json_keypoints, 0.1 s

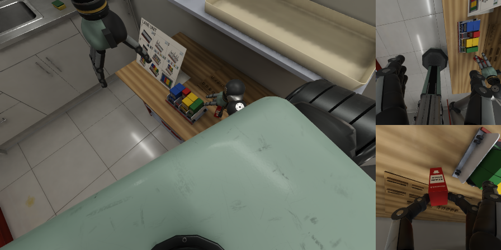R 363 -407 150, 23 -16 -96, 76 64 7, 29, tips 0 -24 145, 23 89 140, 0 23 146, -23 89 140. L 484 -40 503, 0 0 -100, 0 -100 0, 126, tips 0 76 145, 23 -74 147, 0 -74 147, -23 -74 147. Base. Head -31 66. Camera 105 -33 818, 35 -21 -91, -52 -86 0
{"right": {"points": [335.5, -387.5, 265.1, 343.7, -422.3, 147.9, 381.4, -390.8, 151.5], "thumb": [0.0, -23.7, 144.7], "index": [23.0, 89.3, 139.5], "middle": [0.0, 23.2, 146.5], "ring": [-23.0, 89.5, 139.5]}, "left": {"points": [484.7, -39.9, 622.8, 484.3, -112.7, 502.7, 484.3, 33.4, 503.0], "thumb": [0.0, 75.7, 144.9], "index": [23.0, -74.0, 146.6], "middle": [0.0, -74.0, 146.6], "ring": [-23.0, -74.0, 146.6]}, "base": [0.0, 0.0, 0.000], "head": [-0.543, 1.151]}

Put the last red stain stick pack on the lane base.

{"right": {"points": [342.0, -362.2, 305.7, 358.3, -391.0, 189.1, 385.1, -369.8, 192.6], "thumb": [0.0, -5.2, 137.5], "index": [23.0, 84.3, 142.5], "middle": [0.0, -6.6, 133.7], "ring": [-23.0, 85.5, 141.5]}, "left": {"points": [484.4, -39.1, 622.9, 484.2, -111.9, 502.8, 484.1, 34.2, 503.1]}, "base": [0.1, 0.2, 0.000]}
